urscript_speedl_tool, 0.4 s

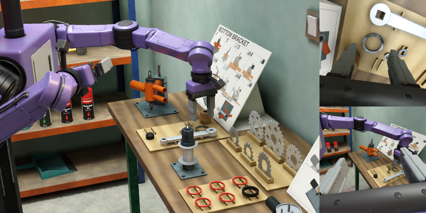R -196 430 1305, 26 7 96, 93 -29 -23, 94. L 114 720 1645, 0 100 0, -89 0 -46, 57. Camera 1645, -1 38 92, 100 4 0

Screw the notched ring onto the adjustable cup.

speedl(in_tool([0.000, 0.000, 0.000, 0.00, 0.00, 0.00]), a=5) # right
rq_move(0) # right
speedl(in_tool([0.001, 0.000, 0.032, 0.00, 0.00, 0.00]), a=5) # left
rq_move(100) # left
